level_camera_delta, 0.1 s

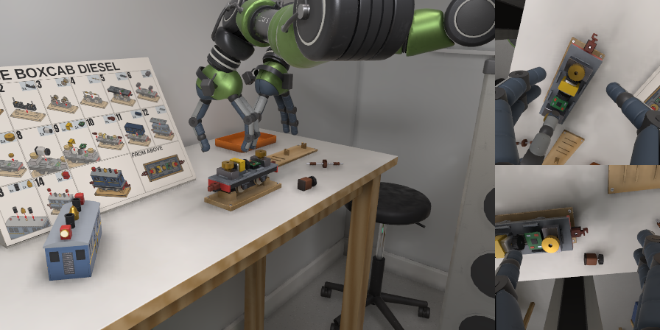R 56 236 934, 1 100 0, 64 -1 77, 126, tips 0 -75 145, 12 74 147, -12 74 147. L -39 230 830, 11 99 -9, -95 13 29, 73, tips 0 43 146, 12 -43 147, -12 -51 147. Base. Camera 351, 1 31 95, 100 -2 0

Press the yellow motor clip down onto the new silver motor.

R476506467500499501500t500500500i500500500m500500500 L450498448502487502502t500503500i500499500m500504500 B500500500
